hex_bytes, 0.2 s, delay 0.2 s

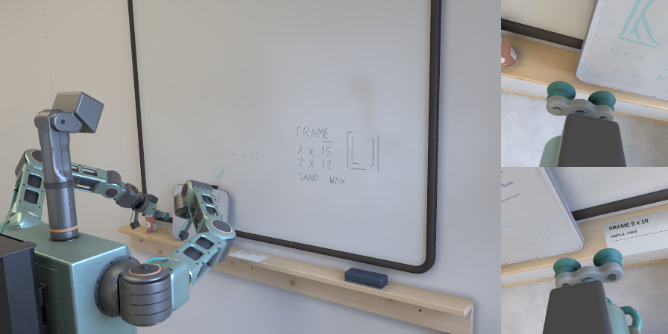R -136 515 1765, 46 58 67, 81 3 -58, 40. L -355 517 1939, 51 58 63, 78 0 -63, 40. Camera 1592, -1 17 98, 100 4 0

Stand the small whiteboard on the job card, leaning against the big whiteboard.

88A7AB8D77EB9CA7E00008987EB8EB8089CF80E000
